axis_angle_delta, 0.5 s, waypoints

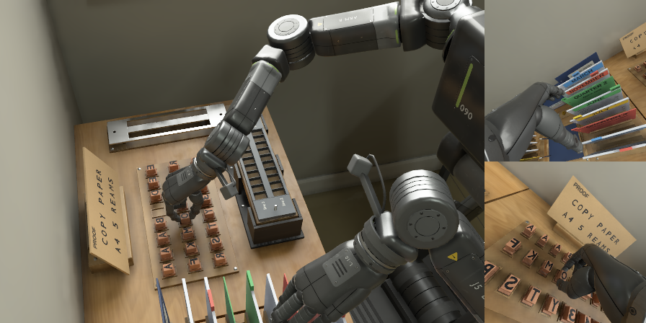R 627 -195 27, 0 0 -100, 99 -14 0, 6, tips 15 31 124, 16 61 125, 7 44 67, -10 40 59, -21 40 54. L 551 230 324, -1 0 -100, -100 0 1, 96, tips 15 12 123, 21 -106 124, 4 -106 125, -13 -107 122, -28 -104 102. Base. Camera 777 508 1015, -25 -61 -75, -93 37 1

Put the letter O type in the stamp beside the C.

right position: -0.3 -0.2 5.8; gripper: 0.0; thumb: 0.1 1.4 -0.4; index: 0.2 -1.3 -0.4; middle: 0.0 0.0 -0.4; ring: -0.1 0.2 -0.3; little: 0.0 0.1 -0.2
left position: 0.0 0.0 0.0
base: 0.0 0.0 0.0
